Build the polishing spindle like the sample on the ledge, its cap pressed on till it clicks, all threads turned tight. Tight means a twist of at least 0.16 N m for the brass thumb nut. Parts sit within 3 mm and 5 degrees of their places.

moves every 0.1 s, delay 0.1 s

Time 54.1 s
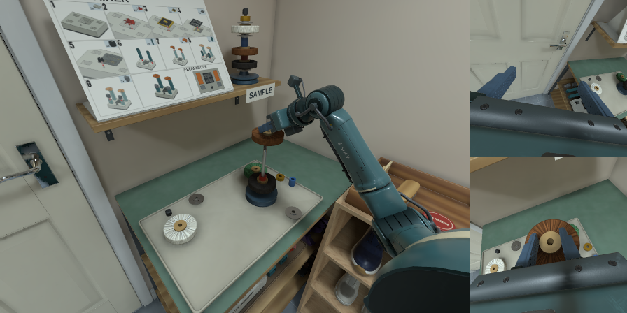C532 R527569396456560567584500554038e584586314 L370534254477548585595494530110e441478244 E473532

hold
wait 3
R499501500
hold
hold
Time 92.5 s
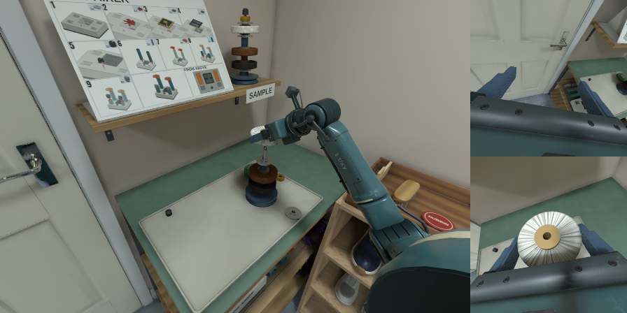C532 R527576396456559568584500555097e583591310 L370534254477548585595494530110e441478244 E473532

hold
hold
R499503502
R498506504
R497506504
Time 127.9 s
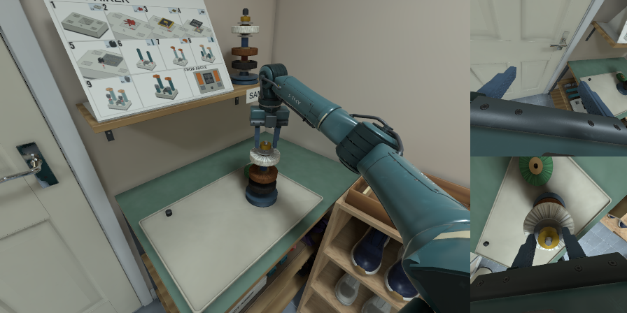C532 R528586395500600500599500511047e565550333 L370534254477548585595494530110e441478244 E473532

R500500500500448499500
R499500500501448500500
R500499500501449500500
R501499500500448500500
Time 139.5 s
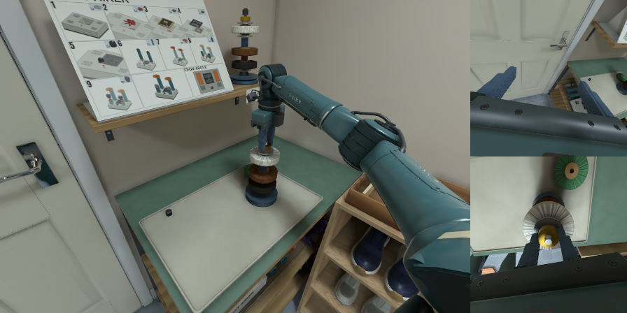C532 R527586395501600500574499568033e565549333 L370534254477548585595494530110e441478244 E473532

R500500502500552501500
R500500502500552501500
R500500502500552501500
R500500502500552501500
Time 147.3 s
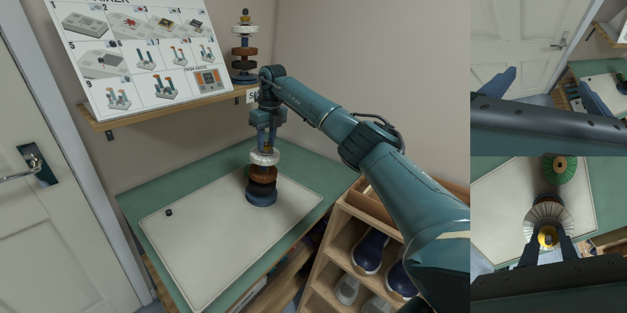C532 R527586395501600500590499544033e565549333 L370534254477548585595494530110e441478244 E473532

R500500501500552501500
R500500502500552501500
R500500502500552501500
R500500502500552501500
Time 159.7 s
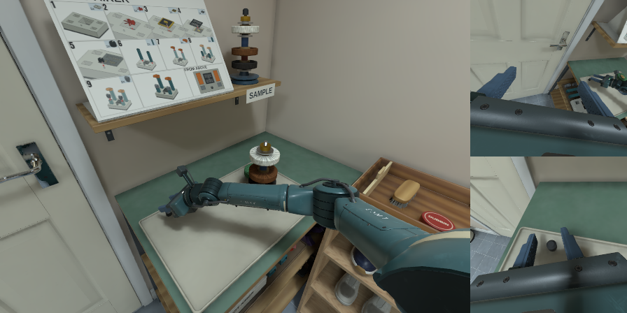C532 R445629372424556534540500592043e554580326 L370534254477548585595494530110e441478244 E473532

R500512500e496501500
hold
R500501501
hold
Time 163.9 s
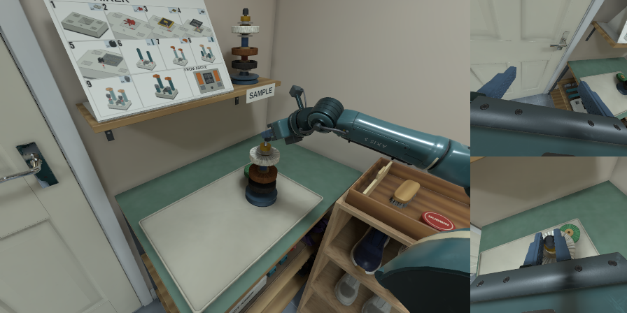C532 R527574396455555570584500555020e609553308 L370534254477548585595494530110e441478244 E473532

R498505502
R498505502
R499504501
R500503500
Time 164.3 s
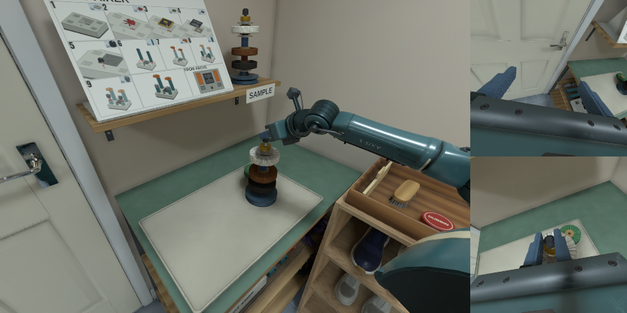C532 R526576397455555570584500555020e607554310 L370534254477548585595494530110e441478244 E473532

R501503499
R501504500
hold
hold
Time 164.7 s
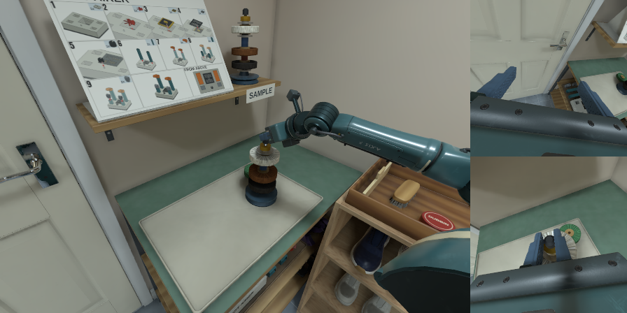C532 R526577397455555570584500554020e608554309 L370534254477548585595494530110e441478244 E473532

hold
hold
R500501500
R500502500500500500510
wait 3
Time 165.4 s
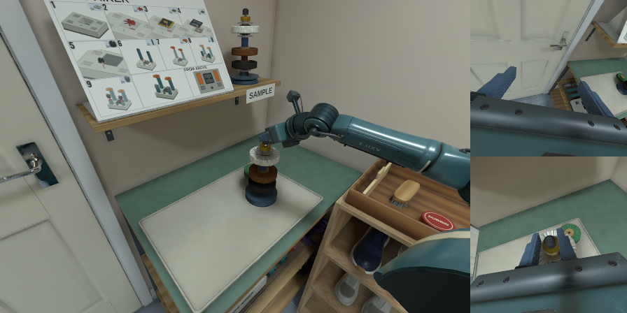C532 R526578397455555570584500554030e608554309 L370534254477548585595494530110e441478244 E473532

R500499499
R501493498
R501488498
R501491499
R500497499
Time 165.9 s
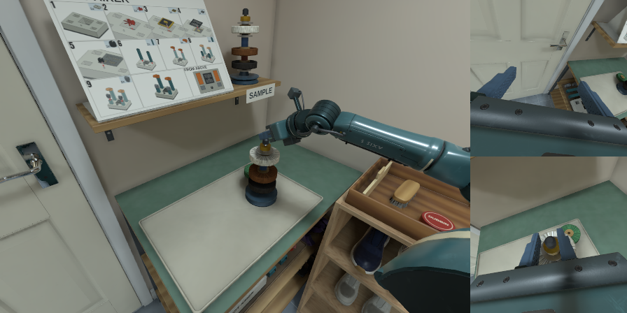C532 R526575397455555570584500554030e608553309 L370534254477548585595494530110e441478244 E473532

hold
R500500500500500500470
hold
hold
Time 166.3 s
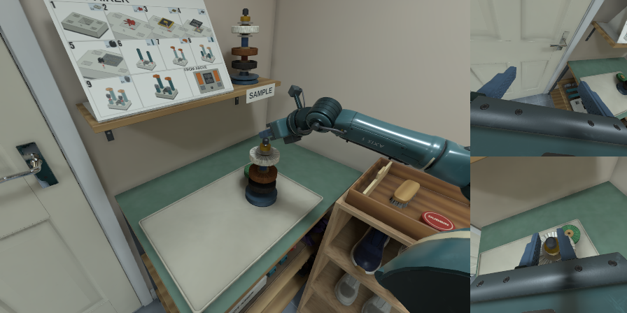C532 R527574396455555570584500554026e608553309 L370534254477548585595494530110e441478244 E473532

hold
hold
hold
R500501500
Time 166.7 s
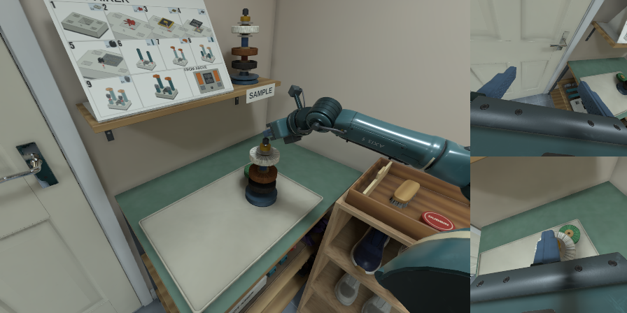C532 R527574396455555570584500554000e608553309 L370534254477548585595494530110e441478244 E473532

R500506500
R500511499e501499499
R501514499e502498498
R502519499
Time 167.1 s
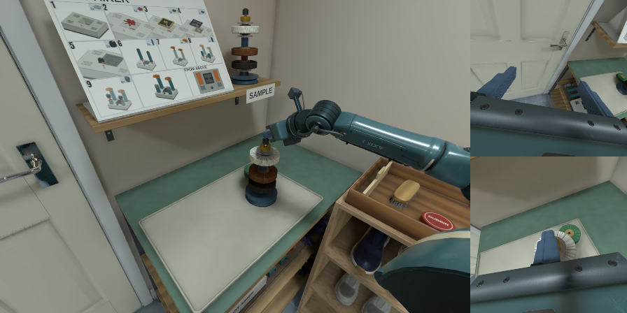C532 R526575396454555570584500555000e608553309 L370534254477548585595494530110e441478244 E473532

R502525499
R502529499
R502530500
hold
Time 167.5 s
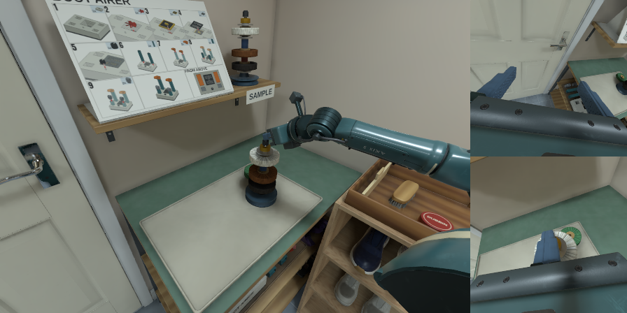C532 R526576397453550572584500555000e610553309 L370534254477548585595494530110e441478245 E473532

hold
R501521502
R500513503
R499505505
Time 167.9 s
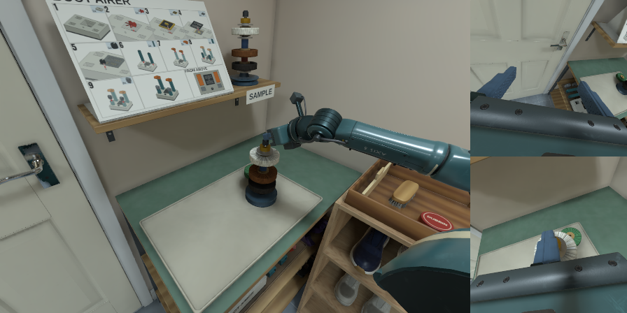C532 R527576397453550572584500555000e610553309 L370534254477548585595494530110e441478245 E473532

R499498504495500498532
R499497502
hold
hold
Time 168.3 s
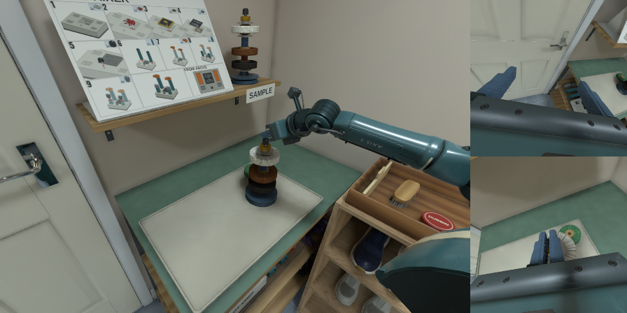C532 R526575397454555569584501555010e608553309 L370534254477548585595494530110e441478244 E473532

hold
hold
hold
R500504500
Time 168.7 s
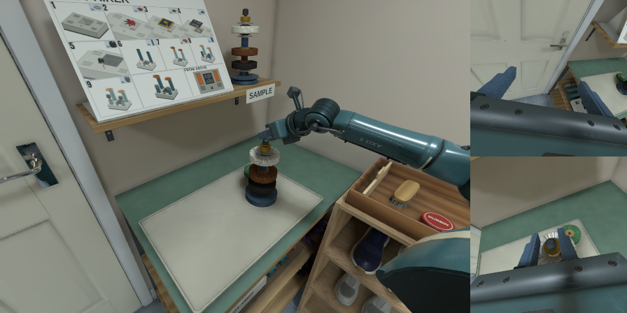C532 R526575397454556569584501555032e607553310 L370534254477548585595494530110e441478244 E473532

R500509500
R500511500
R500510500
R500506500
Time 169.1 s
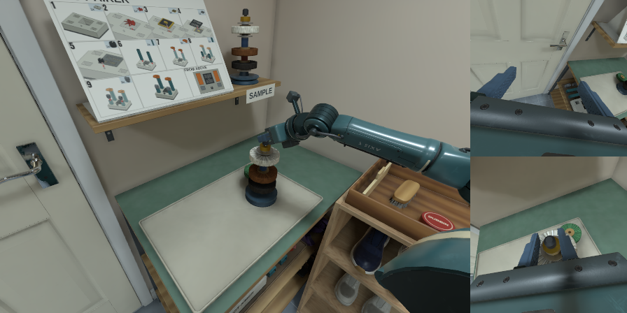C532 R526578397454556569584501555032e608554309 L370534254477548585595494530110e441478244 E473532

hold
hold
R500500500500500500468
hold
hold
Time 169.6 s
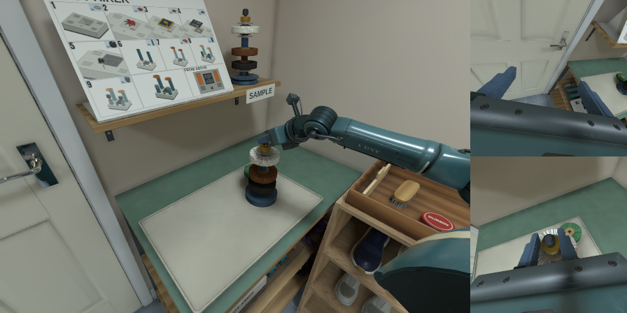C532 R526580397454556569584501555030e608554309 L370534254477548585595494530110e441478244 E473532

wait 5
R501499500
R501498500
hold
hold
R500497500501501500520
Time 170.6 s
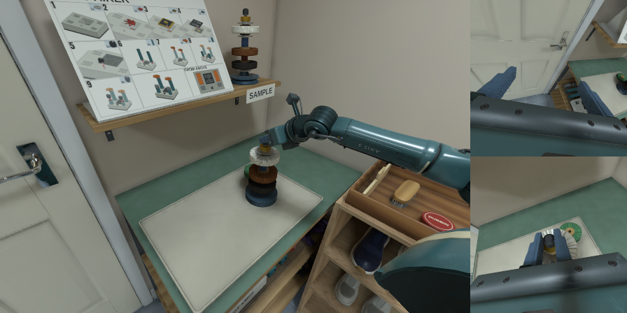C532 R526579397454556569584501555020e608554309 L370534254477548585595494530110e441478244 E473532

hold
hold
hold
hold
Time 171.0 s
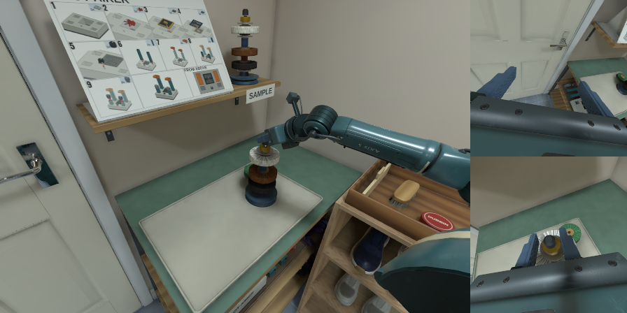C532 R526579397455555570584500554040e608554309 L370534254477548585595494530110e441478244 E473532

R500501500
R503498495500500500540
R508494487
R514490478
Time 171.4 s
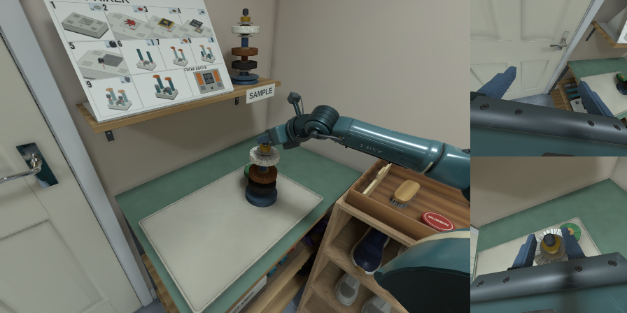C532 R527578395455555570584500554050e608553309 L370534254477548585595494530110e441478244 E473532

R519489471
R522490467
R522491466
R519493470
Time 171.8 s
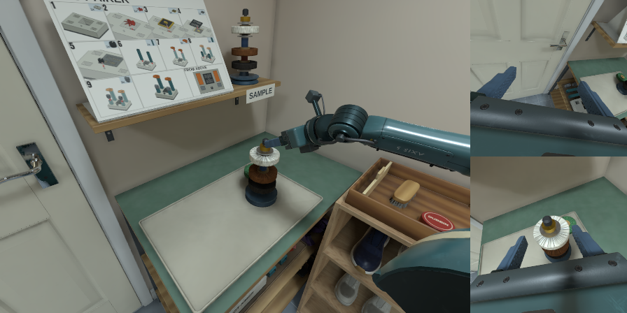C532 R536573383455555570584500554080e617546298 L370534254477548585595494530110e441478244 E473532

R514496477
R508498486
Re503500494
R501500499
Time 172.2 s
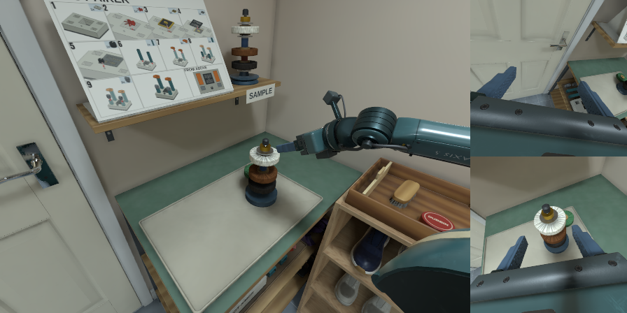C532 R541571374455555570584500554080e623538287 L370534254477548585595494530110e441478244 E473532

hold
hold
hold
hold
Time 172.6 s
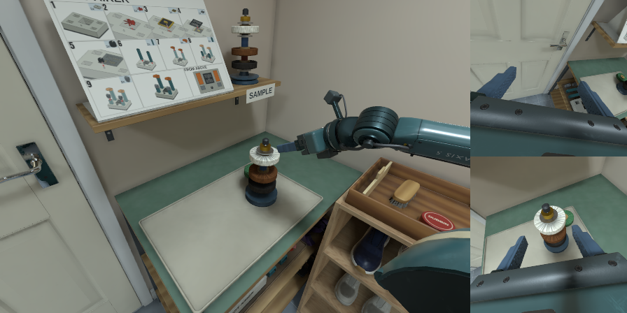C532 R541571374455555570584500554080e623539286 L370534254477548585595494530110e441478244 E473532

hold
hold
hold
hold
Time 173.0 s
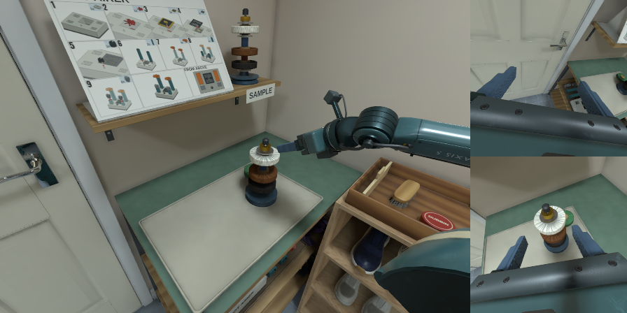C532 R541571374455555570584500554080e623539286 L370534254477548585595494530110e441478244 E473532

done
